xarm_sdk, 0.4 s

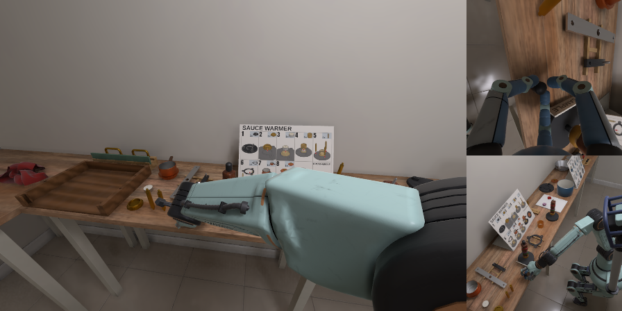R 491 359 34, 58 23 -78, 69 -66 32, 19, tips 0 -19 146, 12 7 144, -16 11 146. Base. Camera 100 210 478, 88 0 -47, 0 -100 0
arm.set_servo_cartesian([490.8, 359.0, 34.0, 158.0, -32.6, 58.5])
arm.set_gripper_position(112)
arm.move_thumb(0.0, -18.8, 146.0)
arm.move_index(11.8, 7.2, 144.4)
arm.move_middle(-16.0, 10.9, 145.9)
base.move(0.0, 0.0, 0.0)

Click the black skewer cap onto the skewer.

arm.set_servo_cartesian([490.6, 356.6, 92.8, 158.0, -32.6, 58.5])
arm.set_gripper_position(23)
arm.move_thumb(0.0, -15.1, 144.9)
arm.move_index(11.6, 7.2, 144.4)
arm.move_middle(-13.0, 4.9, 143.9)
